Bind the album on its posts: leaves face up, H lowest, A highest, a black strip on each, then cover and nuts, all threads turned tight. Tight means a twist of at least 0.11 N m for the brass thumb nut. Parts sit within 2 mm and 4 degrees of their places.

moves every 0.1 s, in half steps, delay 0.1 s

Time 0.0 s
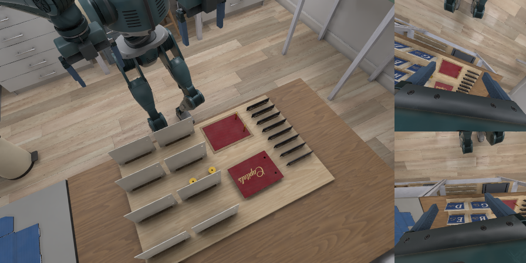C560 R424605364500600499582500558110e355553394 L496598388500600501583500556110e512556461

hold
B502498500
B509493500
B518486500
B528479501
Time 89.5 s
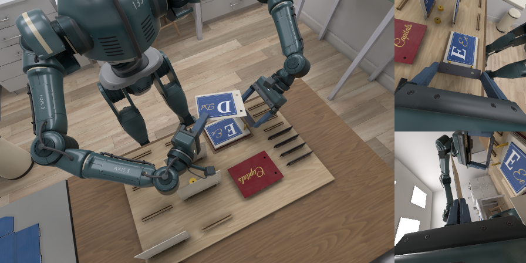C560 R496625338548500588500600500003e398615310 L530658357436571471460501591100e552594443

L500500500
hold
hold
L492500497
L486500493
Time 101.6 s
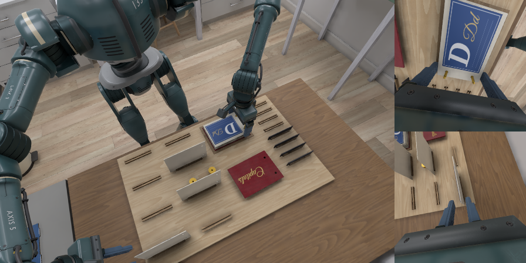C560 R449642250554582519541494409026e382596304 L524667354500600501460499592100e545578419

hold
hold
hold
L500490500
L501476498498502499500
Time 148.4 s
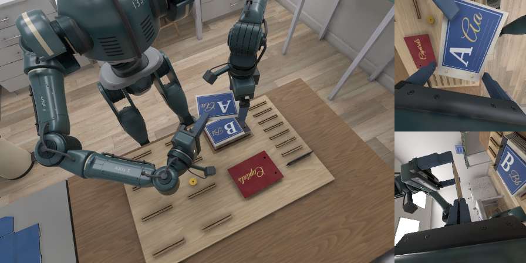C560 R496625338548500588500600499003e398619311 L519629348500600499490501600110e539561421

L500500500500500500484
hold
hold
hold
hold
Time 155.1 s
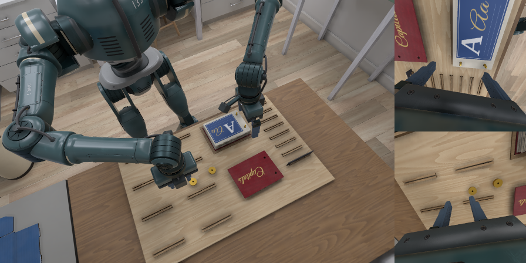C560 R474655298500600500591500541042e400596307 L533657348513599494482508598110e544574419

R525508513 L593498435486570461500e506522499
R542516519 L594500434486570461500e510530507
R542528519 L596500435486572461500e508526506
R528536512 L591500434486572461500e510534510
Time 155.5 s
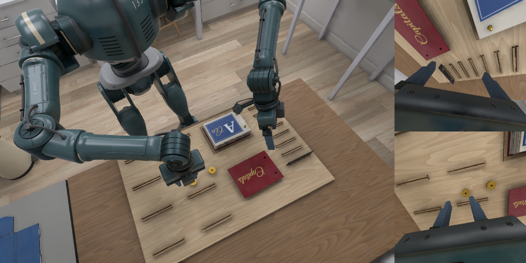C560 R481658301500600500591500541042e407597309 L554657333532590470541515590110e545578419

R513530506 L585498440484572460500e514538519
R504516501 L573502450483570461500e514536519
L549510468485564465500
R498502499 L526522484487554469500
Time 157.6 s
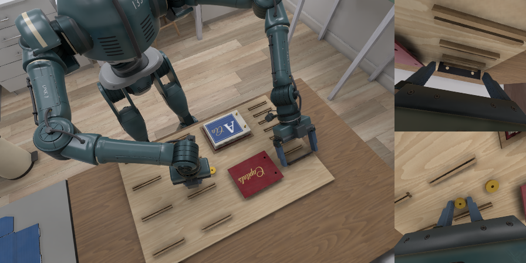C560 R483670302500600500598500518032e409603311 L571669319529571436591500541110e547593420

R502498501500500500486 L502500501501500498484
hold
L500500500500500500500
R500500500
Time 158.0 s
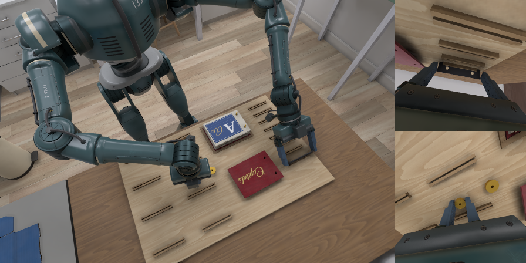C560 R483670302500600500598500518024e410603311 L571669319530571436591499541100e547593420

hold
R500500500500500500494 L500500500500500500494
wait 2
R500490500 L499490502
R498476499 L499474502
R497450498 L500448500
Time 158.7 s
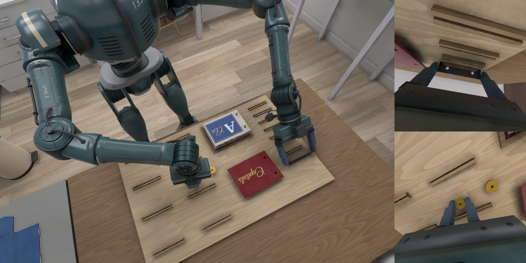C560 R483670302500600500598500518024e410603311 L571668319529571436591499541100e547593421

R488430497 L497434501501498503500e505470518
R462426484 L491446506505490513500
R435438470 L483470518511480527500
R413462460e417472477 L468486529517468543500
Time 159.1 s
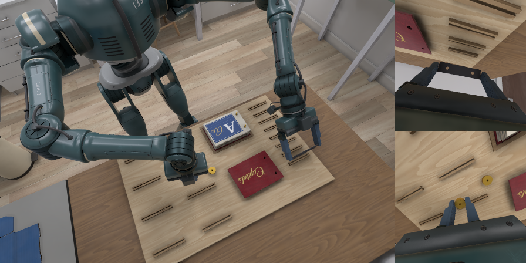C560 R478655300500600499598500518024e401596307 L570657320528574439589504546100e548586424

R406484460 L455496542520460555500
R422498466 L444500549523454562500
R450500478 L442502552525454563500
R478500490 L444502554525454563500
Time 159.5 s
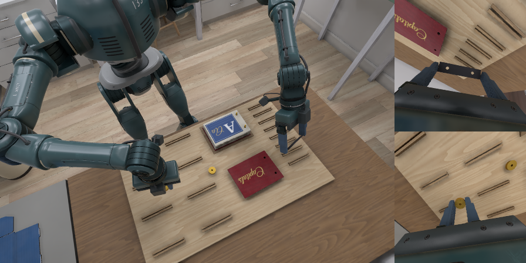C560 R461652292501600500598500518024e386593305 L560656329511590457565526571100e548584425

R492500497 L444504554524452565500
L441504554522452564500e506506519
L444502554523452562500
L443500555525454563500
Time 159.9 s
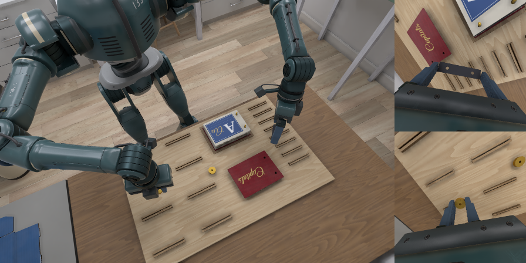C560 R459652291500600500598500518024e386593304 L550656339485594470528533590100e549586428

L441500554524454565500
L442502552522454564500
L446502550521456561500
L453508543518462551500
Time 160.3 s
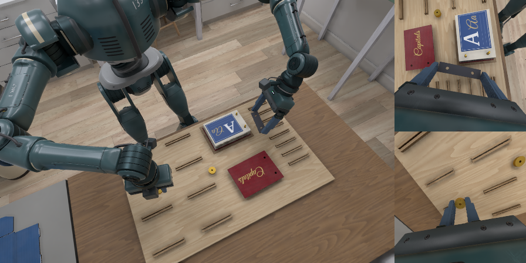C560 R459652291500600500598500518024e386593304 L538656350453585475483519597100e551590436

L466514532514472539500
L480512518509484523500e501508516
L493504507
hold
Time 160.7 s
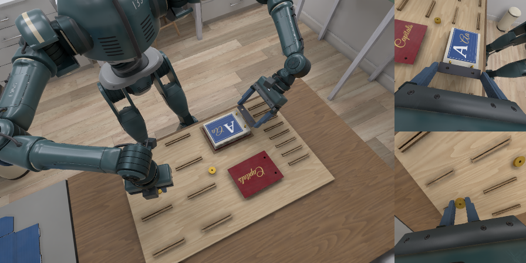C560 R459652291500600500598500518024e386593304 L530658357436571471460500592100e552594443

hold
L500502500500500500500
hold
L498500499
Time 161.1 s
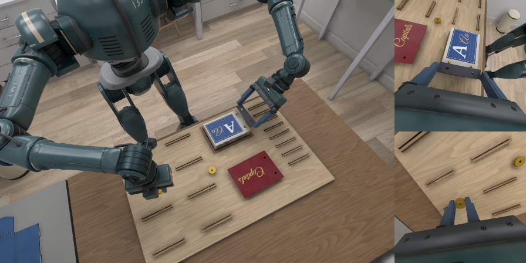C560 R459652291500600500598500518024e386593304 L530658357436571471459500591100e552594443

L493500495
L486500493
L480502491
L480502491
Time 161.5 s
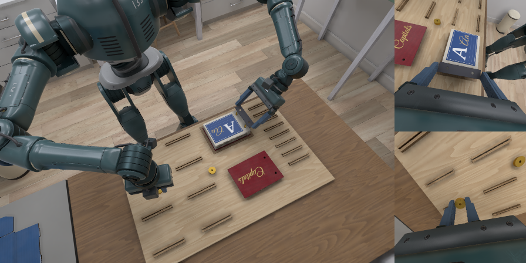C560 R459652291500600500598500518024e386593304 L528658356436571471459500591100e552594443

L487502494498500499500
L494502498
L497508501
L500514500
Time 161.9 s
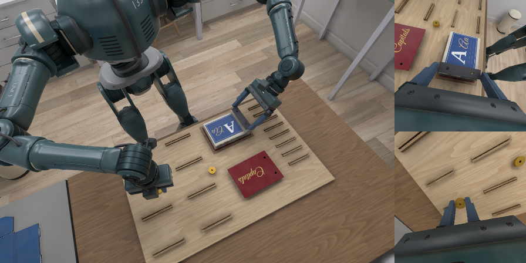C560 R459652291500600500598500518024e386593304 L526658355436571471459501591100e552594442

L501516498
L501512498
L500506500
hold
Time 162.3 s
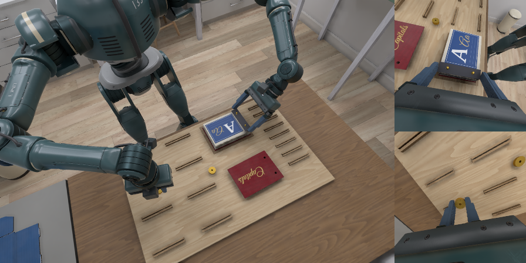C560 R459652291500600500598500518024e386593304 L526661355436571471459501591100e551595442

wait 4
L502500501
hold
hold
L502500501500500500511
hold
hold
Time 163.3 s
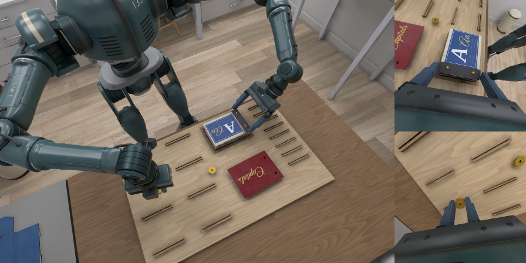C560 R459652291500600500598500518024e386593304 L526661355436571471460501592105e551596442

hold
L500492500
L500480500
L500472500
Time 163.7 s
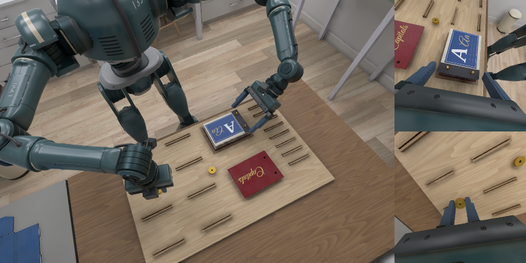C560 R459652291500600500598500518024e386593304 L526660355436571471459501591110e551595442

L497474501
L499482502
L500492500
hold
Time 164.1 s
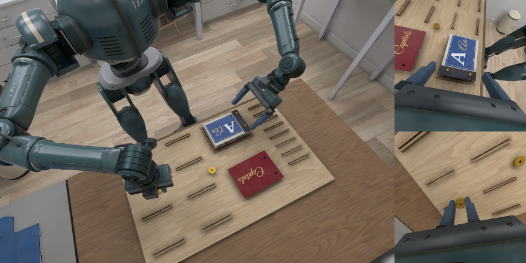C560 R459652291500600500598500518024e386593304 L526656356436571471460501591110e552594443

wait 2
B500500499
B500500489
B500500471
B500500455
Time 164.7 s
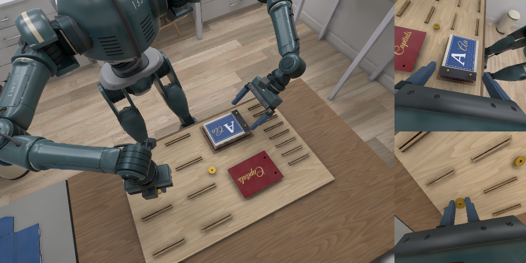C560 R457652291500600499599500516024e382593306 L525656353435571472461501592110e552594438

B500500450
B500500457
B500500475
hold
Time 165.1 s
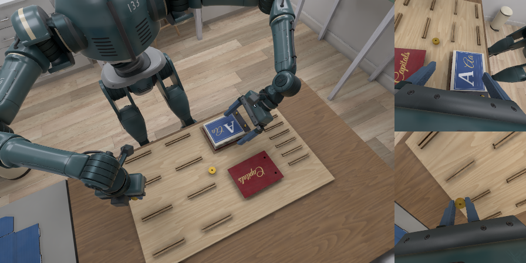C560 R439652287500600500600500503024e367593311 L514656340432571481474501597110e553594422

hold
hold
hold
L501500498
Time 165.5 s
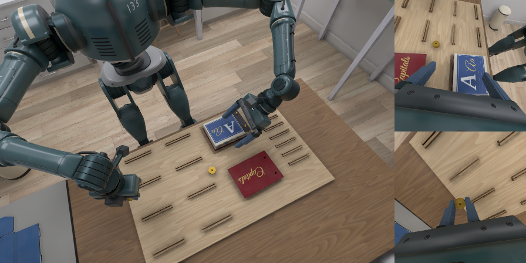C560 R439652287500600500600500503024e368593311 L514656340432571481474501597110e553593423

L506500495502498494500
L516500484505494486500
L538500463510490468500
L562500441518486449500
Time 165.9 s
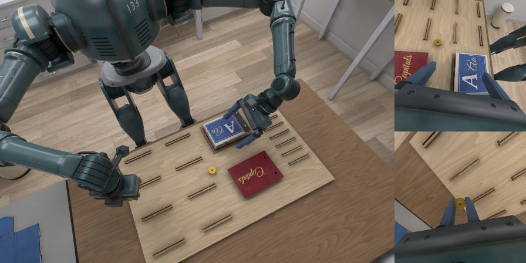C560 R438652287500600499600500503024e368593311 L516656339436574481472501596110e553592422

L579500423525484435500e459440401
L588500417527484429500e440444379
L588504417525486435500e427468377
L581512425522486447500e419498384
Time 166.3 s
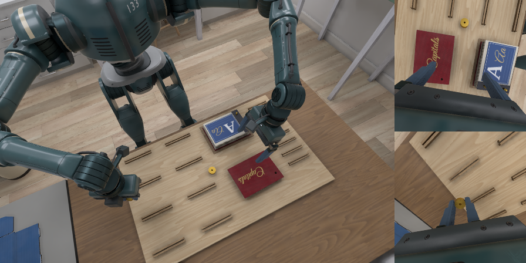C560 R438652287500600499600500503024e368593311 L531656325474596490463500593110e545582403

L559528446515488467500
L536538469507494483500
L518538488
L506530495
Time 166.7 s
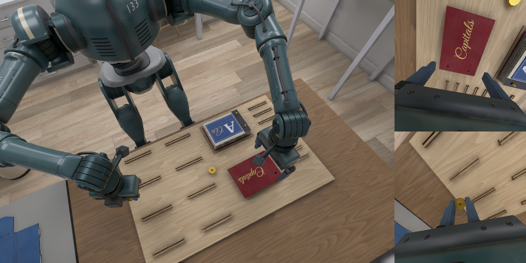C560 R438652287500600500600500503024e368593311 L543661313500600500456500590110e532585385

L499516497500500500500
hold
hold
hold
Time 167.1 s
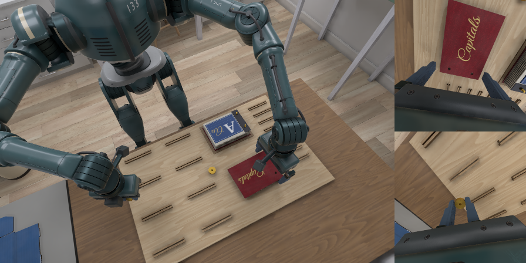C560 R438652287500600499600500503024e368593311 L544665312500600500456500590110e531588383

L501508503
L499514504
L499516504502500501500
L501512503
L499510502
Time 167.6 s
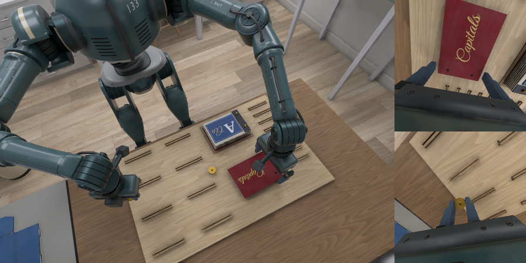C560 R438652287500600500600500503024e368593311 L544667313500600501456499590110e531590383

L500510500
L502514501
L500518500
L500514500
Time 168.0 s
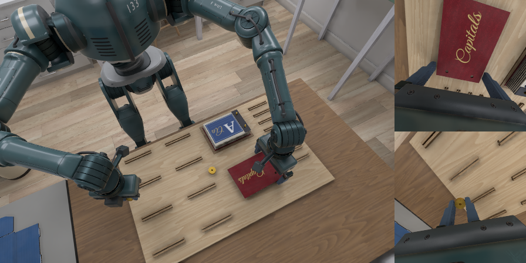C560 R438652287500600500600500503024e368593311 L544669313500600501456499590110e531591383

hold
hold
L500500500500502500490
hold
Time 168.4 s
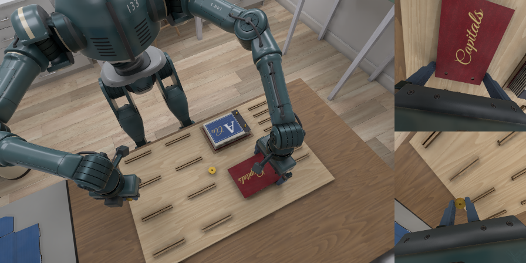C560 R438652287500600500600500503024e368593311 L544671313500600501456499590110e530592383

L500500500500500500500
hold
hold
L500500500500500500494
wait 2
L500488500
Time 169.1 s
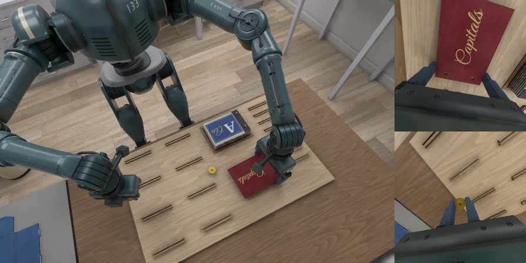C560 R438652287500600500600500503024e368593311 L544671313500600501456499590106e530592383

L500472500
L500448500
L498434503
L490446515e516454523
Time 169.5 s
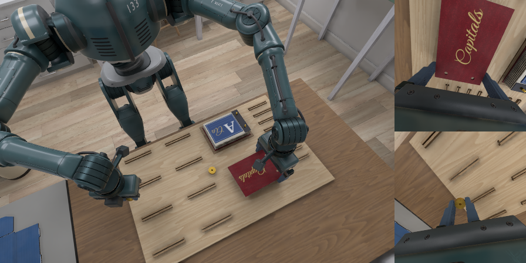C560 R438652287500600500600500503024e368593311 L544664313500600500456500590106e531589384

L479470531e525458534
L460490558500502500500e539458556
L442498581e550468573
L432500596499502502500
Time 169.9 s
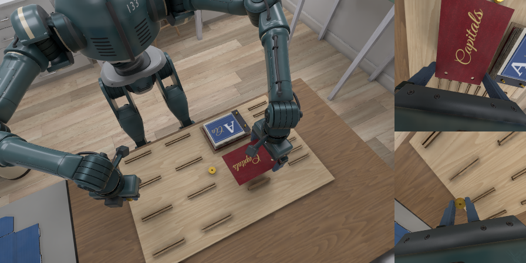C560 R438652287500600500600500503024e368593311 L538658322501600500457500590106e537580391

L428500601499504502500
L428502601
L433506595502502501500
L446510575e519508542
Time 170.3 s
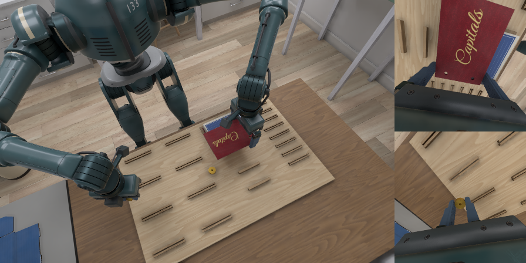C560 R438652287500600500600500503024e368593311 L524658342501600499459501591106e546575408

L463512550502502501500e514514526
L483508525e507510512
L493504510
hold
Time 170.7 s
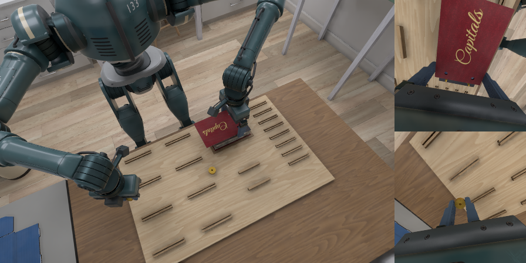C560 R438652287500600500600500503024e368593311 L517660351500600500460500591106e549576414

hold
hold
L508500503
L515502506
L526502511
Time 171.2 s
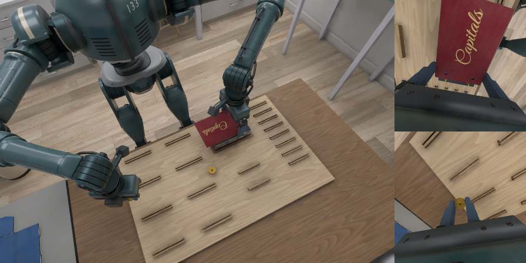C560 R438652287500600500600500503024e368593311 L519660352500600500460500591106e549576415

L531504514
L528502512
L519502508
L509502504
